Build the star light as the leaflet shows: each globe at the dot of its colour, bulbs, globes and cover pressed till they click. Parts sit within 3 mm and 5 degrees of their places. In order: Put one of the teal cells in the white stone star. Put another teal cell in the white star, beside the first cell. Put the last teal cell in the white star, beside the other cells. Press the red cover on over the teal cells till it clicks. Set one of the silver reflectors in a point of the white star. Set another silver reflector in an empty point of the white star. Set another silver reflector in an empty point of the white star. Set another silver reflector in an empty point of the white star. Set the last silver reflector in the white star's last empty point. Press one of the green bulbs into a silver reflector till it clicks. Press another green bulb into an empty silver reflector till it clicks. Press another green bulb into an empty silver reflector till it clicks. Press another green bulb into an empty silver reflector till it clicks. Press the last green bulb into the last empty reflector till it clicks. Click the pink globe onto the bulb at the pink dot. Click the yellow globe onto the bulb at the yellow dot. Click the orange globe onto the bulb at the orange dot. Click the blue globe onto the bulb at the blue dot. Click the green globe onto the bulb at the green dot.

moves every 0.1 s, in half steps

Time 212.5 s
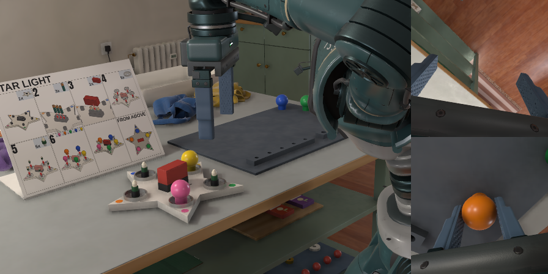C518 R593633694500600500503500600042e624549632 L502560444499600500474500403110e545521384

R500488500500500500490
R500466500
R497440494
R489418488497500500500e525490485
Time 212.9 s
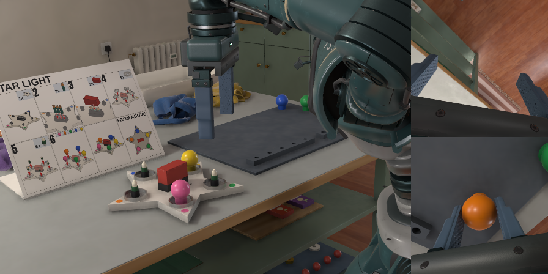C518 R592626694500600500503500600042e626548631 L502560444499600500474500403110e545521384

R473418470
R449434449497500500500
R433460431497500500500
R425484422496500499500
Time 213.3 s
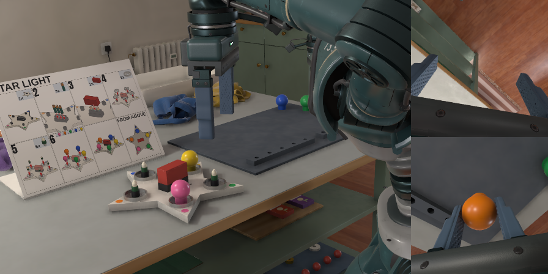C518 R583612684500600498503502600042e630545628 L502560444499600500474500403110e545521384

R421496418494500500500
R419500416
R419502416496500502500e486510509
R419500416e479516514
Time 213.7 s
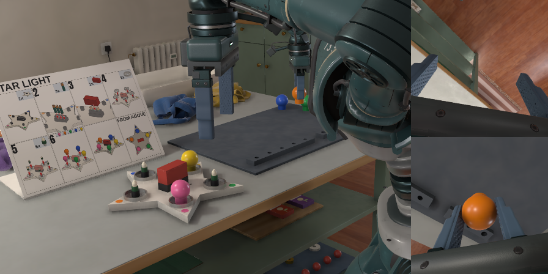C518 R566611667500600496503504600042e629545629 L502560444499600500474500403110e545521384

R419500416497500500500
R421500418497500500500
R422500416494500500500
R422500416
